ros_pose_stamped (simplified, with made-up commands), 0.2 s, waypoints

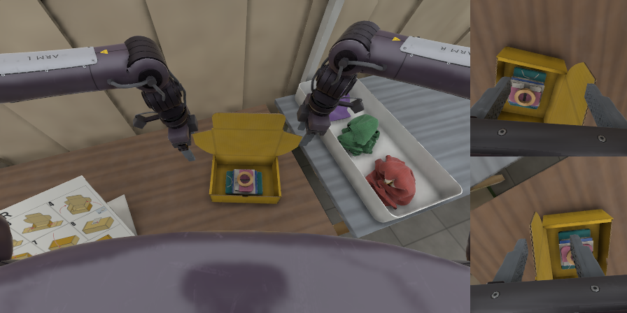R 489 -213 1038, 1 5 -100, -100 6 -1, 50. L 458 141 1031, 4 -10 -99, 99 13 2, 90. Base. Head 0 60. Camera 122 3 1537, 50 0 -87, 0 -100 0
right_pose: {position: {x: 0.4895, y: -0.2130, z: 1.0383}, orientation: {x: -0.687, y: 0.726, z: 0.014, w: 0.020}}
right_gripper: {position: 0.0504}
left_pose: {position: {x: 0.4583, y: 0.1407, z: 1.0311}, orientation: {x: 0.659, y: 0.751, z: -0.024, w: 0.045}}
left_gripper: {position: 0.0896}
base: {forward: 0.0000, left: 0.0000, turn_left: 0.000}
head: {pan: 0.001, tilt: 1.045}

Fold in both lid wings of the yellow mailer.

right_pose: {position: {x: 0.5078, y: -0.2136, z: 1.0351}, orientation: {x: -0.697, y: 0.717, z: 0.011, w: 0.016}}
left_pose: {position: {x: 0.5038, y: 0.1394, z: 1.0369}, orientation: {x: 0.707, y: 0.707, z: -0.011, w: 0.022}}
base: {forward: 0.0001, left: 0.0000, turn_left: 0.000}
